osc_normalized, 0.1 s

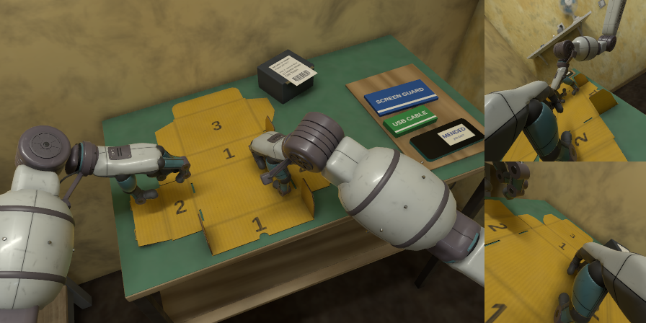R 722 46 2, 2 2 -100, 95 30 3, 28, tips 24 24 133, 24 92 135, 8 55 93. L 696 274 80, 5 -31 -95, -12 94 -31, 29, tips 24 -24 133, 24 -93 135, 8 -54 93. Base. Camera 197 147 710, 64 -5 -77, -20 -97 -10

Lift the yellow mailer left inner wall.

[0.000, 0.000, 0.000, 0.000, 0.000, 0.000, 0.49, 0.000, 0.000, 0.000, 0.000, 0.000, 0.000, 0.000, 0.000, 0.000, -0.006, 0.053, -0.018, -0.026, -0.004, 0.000, 0.51, 0.000, 0.000, 0.000, 0.000, 0.000, 0.000, 0.000, 0.000, 0.000, 0.000, 0.000, 0.000]
